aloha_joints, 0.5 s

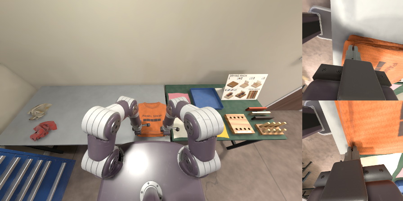R joints -15 33 82 64 -11 0 -65, 304 -122 872, 0 0 -100, 100 2 0, 5. L joints -18 36 78 65 -6 -1 115, 312 106 870, 2 -1 -100, 100 2 2, 4. Torso joints 910. Base. Head 0 54. Camera 15 0 1776, 58 0 -81, 0 -100 0
[-0.320, 0.631, 1.367, 1.138, -0.107, -0.013, 2.014, 0.05, -0.269, 0.581, 1.438, 1.116, -0.185, 0.008, -1.135, 0.05, 0.910, 0.000, 0.000, 0.000, -0.002, 0.949]

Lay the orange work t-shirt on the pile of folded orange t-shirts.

[-0.344, 0.695, 1.340, 1.188, 0.117, -0.128, 1.813, 0.00, -0.300, 0.653, 1.390, 1.189, 0.114, -0.127, -1.401, 0.00, 0.914, 0.000, 0.000, 0.000, -0.002, 0.949]
